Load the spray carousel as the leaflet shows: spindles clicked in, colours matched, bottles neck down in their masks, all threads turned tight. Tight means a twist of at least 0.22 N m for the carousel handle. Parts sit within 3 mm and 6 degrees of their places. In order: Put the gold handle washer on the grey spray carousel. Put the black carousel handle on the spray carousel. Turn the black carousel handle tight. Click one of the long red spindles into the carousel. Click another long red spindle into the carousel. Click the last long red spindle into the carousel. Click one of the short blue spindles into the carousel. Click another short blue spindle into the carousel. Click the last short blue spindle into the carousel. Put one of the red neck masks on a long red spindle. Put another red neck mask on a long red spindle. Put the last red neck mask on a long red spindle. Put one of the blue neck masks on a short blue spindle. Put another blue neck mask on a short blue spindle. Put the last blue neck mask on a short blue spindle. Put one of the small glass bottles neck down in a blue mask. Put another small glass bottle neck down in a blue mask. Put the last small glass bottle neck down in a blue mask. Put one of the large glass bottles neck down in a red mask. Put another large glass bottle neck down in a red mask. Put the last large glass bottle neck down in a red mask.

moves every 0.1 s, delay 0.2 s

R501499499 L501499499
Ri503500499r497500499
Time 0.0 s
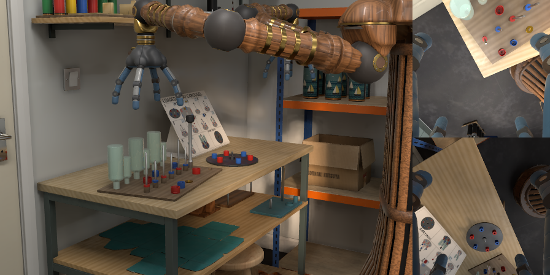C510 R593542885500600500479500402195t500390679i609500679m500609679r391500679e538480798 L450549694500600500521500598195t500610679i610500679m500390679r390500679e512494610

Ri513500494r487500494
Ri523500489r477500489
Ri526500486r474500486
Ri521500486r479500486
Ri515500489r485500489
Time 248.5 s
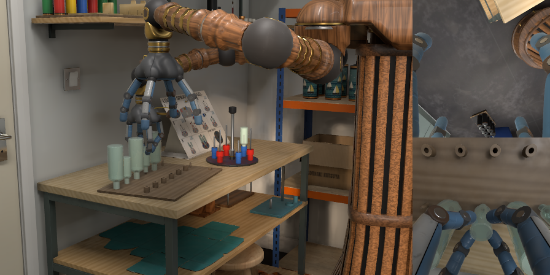C510 R439602767502600505409504460031t500475678i525500679m500526678r475500678e521512826 L467554627500600500527500596195t500610679i610500679m500390679r390500679e533501548

R508462501500505500500t500509496i486500493m500486494r512500495e503481502
R513467500500508500500e504480503
R519476500500512500500e507485507
R524485501499515500500r512500494e510489511
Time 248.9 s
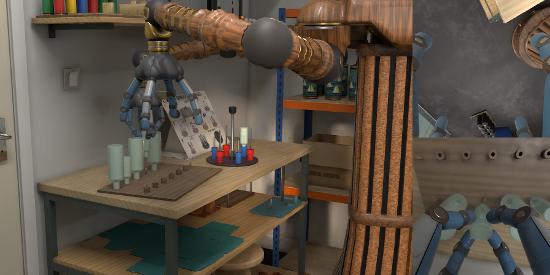C510 R442587767502600505407503464030t500476678i525500678m500526678r475500678e524503828 L467554627500600500527500596195t500610679i610500679m500390679r390500679e533501548

R527489504499517500500e512493514
R529491510500518500500e515493517
R531493518500518499500e520492521
R533494525500518499500e524493524
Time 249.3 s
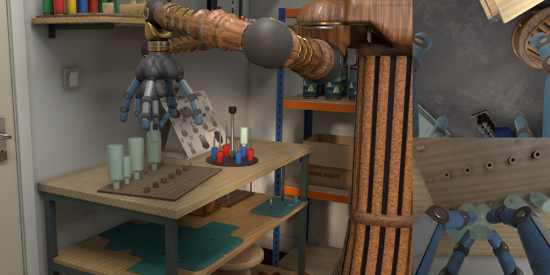C510 R452580768502600504401502487030t500476678i525500678m500526679r475500678e530498835 L467554627500600500527500596195t500610679i610500679m500390679r390500679e533501548

R535496532500519499500e529493527
R536497538500519499500e532495528
R536497540500518499500e535495528
R535497541500518499500e537493526
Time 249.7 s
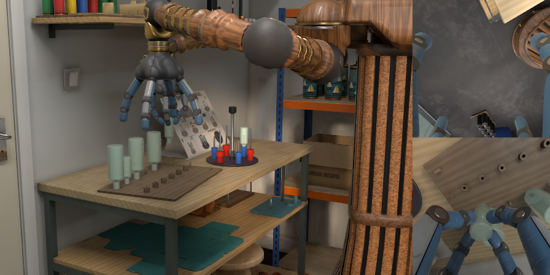C510 R466578780503600504401502515030t500476678i525500678m500525679r475500678e544494848 L467554627500600500527500596195t500610679i610500679m500390679r390500679e533501548

R534497541501518498500e537492523
R534496542501518498500e538496522
R532495543500518499500e541495521
R530495545499518499500e542495519
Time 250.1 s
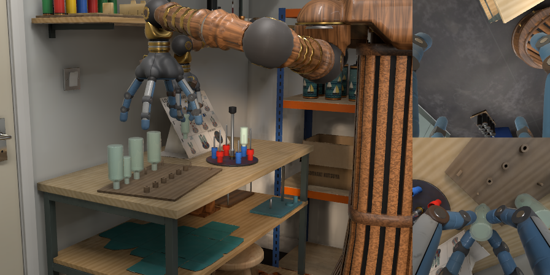C510 R481577797505600504409503542030t500476678i525500678m500525679r475500678e562491859 L467554627500600500527500596195t500610679i610500679m500390679r390500679e533501548

R529496545499518499500e541496516
R528497545500519500500e541497514
R528500545500519500500e540499512
R527503543500518500500e538501510
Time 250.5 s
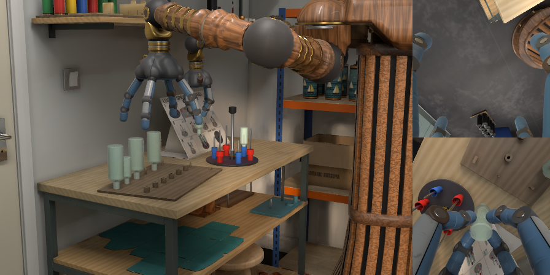C510 R493575817506600501424504565030t500476678i525500678m500525679r475500678e582488867 L467554627500600500527500596195t500610679i610500679m500390679r390500679e533502548

R524507538500516500500e533503508
R519508532500513501500e527504506
R513507523500509501500e516503503
R509504513500506500500
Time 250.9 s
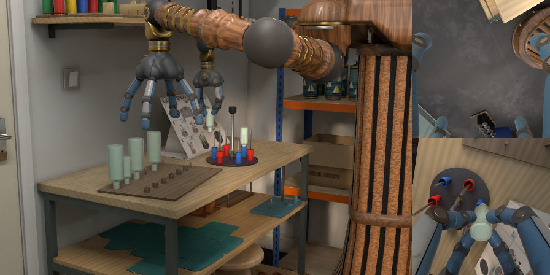C510 R504578835505600499444504583030t500476678i525500678m500525679r475500678e598489871 L467553627500600500527500596195t500610679i610500679m500390679r390500679e533501548

R505501506
hold
hold
hold
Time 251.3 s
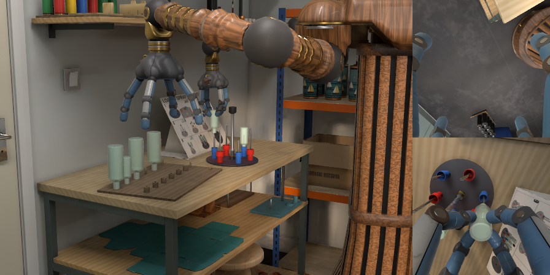C510 R507579840505600498450504587030t500476678i525500678m500525679r475500678e602489872 L467554627500600500527500596195t500610679i610500679m500390679r390500679e533501548

hold
hold
R501499498
hold
hold
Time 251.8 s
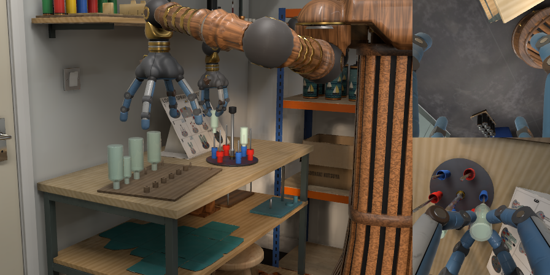C510 R507579840505600499450504587030t500476678i525500678m500525679r475500678e601489872 L467553627500600500527500596195t500610679i610500679m500390679r390500679e533501548

hold
R501501501
R501502501
R502504501
R502506500501500500500
